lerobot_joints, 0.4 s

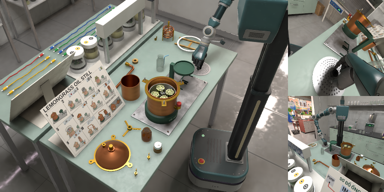R joints 8 70 -75 100 113 -8 -87, 227 -238 20, -1 0 -100, 39 92 0, 19, tips 15 23 124, 15 71 125, 6 43 74, -10 40 66, -21 39 60. Torso joints 894. Base. Camera 296 1224 1250, 14 -67 -73, -98 -19 -1
{"j1.pos": 7.7, "j2.pos": 69.5, "j3.pos": -75.1, "j4.pos": 99.9, "j5.pos": 113.4, "j6.pos": -8.2, "j7.pos": -87.2, "grip.pos": 20, "thumb_x.pos": 15.5, "thumb_y.pos": 22.7, "thumb_z.pos": 124.3, "index_x.pos": 15.4, "index_y.pos": 70.9, "index_z.pos": 125.5, "middle_x.pos": 6.4, "middle_y.pos": 43.3, "middle_z.pos": 73.8, "ring_x.pos": -9.6, "ring_y.pos": 39.9, "ring_z.pos": 66.0, "little_x.pos": -21.4, "little_y.pos": 38.7, "little_z.pos": 60.0, "t1.pos": 894.4, "forward.pos": 0.0, "left.pos": 0.0, "turn_left.pos": 0.0}

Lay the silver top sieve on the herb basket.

{"j1.pos": 7.7, "j2.pos": 69.5, "j3.pos": -75.2, "j4.pos": 99.9, "j5.pos": 113.4, "j6.pos": -8.2, "j7.pos": -87.2, "grip.pos": 11, "thumb_x.pos": 15.5, "thumb_y.pos": 28.3, "thumb_z.pos": 124.3, "index_x.pos": 15.5, "index_y.pos": 63.2, "index_z.pos": 125.5, "middle_x.pos": 6.3, "middle_y.pos": 43.3, "middle_z.pos": 73.9, "ring_x.pos": -9.7, "ring_y.pos": 39.9, "ring_z.pos": 66.0, "little_x.pos": -21.2, "little_y.pos": 38.7, "little_z.pos": 60.1, "t1.pos": 894.4, "forward.pos": -0.2, "left.pos": 0.2, "turn_left.pos": 0.0}
